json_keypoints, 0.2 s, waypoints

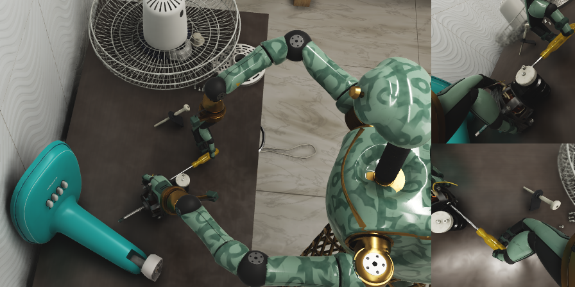R 427 -169 43, -33 61 -72, 56 -49 -67, 11, tips 11 26 104, 16 49 106, 4 50 105. L 532 -37 48, 14 -10 -99, -68 71 -17, 71, tips 4 1 104, 18 -85 106, 3 -81 105. Camera 373 714 1615, 2 -50 -86, -100 -9 3
{"right": {"points": [466.4, -242.8, 129.9, 418.8, -162.0, 53.5, 436.0, -176.9, 33.1], "thumb": [11.3, 26.3, 104.5], "index": [16.3, 49.2, 105.8], "middle": [3.6, 49.8, 105.3]}, "left": {"points": [515.8, -24.9, 166.7, 501.3, -4.6, 40.9, 562.9, -69.4, 56.0], "thumb": [3.9, 0.6, 103.5], "index": [18.4, -84.6, 105.6], "middle": [3.5, -80.9, 105.3]}}

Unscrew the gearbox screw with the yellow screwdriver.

{"right": {"points": [436.8, -209.6, 157.1, 419.9, -160.6, 48.4, 434.0, -174.0, 42.1], "thumb": [14.3, 44.1, 98.6], "index": [17.2, 34.8, 100.0], "middle": [3.8, 46.3, 103.9]}, "left": {"points": [514.7, -24.4, 162.4, 505.4, -10.1, 37.7, 556.6, -64.6, 50.8], "thumb": [14.6, -47.3, 93.6], "index": [17.0, -53.6, 107.5], "middle": [3.5, -63.7, 103.8]}}
